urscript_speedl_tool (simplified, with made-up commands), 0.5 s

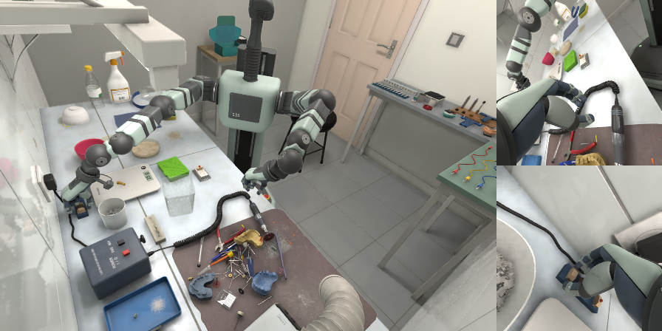R -472 703 575, 1 100 0, -82 1 -58, 19, tips 13 17 104, 13 61 105, 5 37 62, -8 34 55. L 88 614 637, 0 100 0, 87 0 -49, 24, tips 12 -21 105, 20 -58 105, 5 -58 105, -8 -34 55. Base. Camera 728, 7 62 78, 99 -11 0

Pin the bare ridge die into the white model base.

right: speedl(in_tool([0.000, -0.001, 0.001, 0.00, 0.00, 0.00]), a=5)
right: rq_move(213)
right: set_thumb([0.000, 0.012, -0.001])
right: set_index([0.000, -0.009, 0.000])
right: set_middle([0.000, 0.000, 0.000])
right: set_ring([0.000, 0.000, 0.000])
left: speedl(in_tool([0.000, 0.000, 0.000, 0.00, 0.00, 0.00]), a=5)
left: rq_move(179)
left: set_thumb([0.000, 0.000, 0.000])
left: set_index([0.000, 0.000, 0.000])
left: set_middle([0.000, 0.000, 0.000])
left: set_ring([0.000, 0.000, 0.000])
set_base([0.000, 0.000, 0.000])
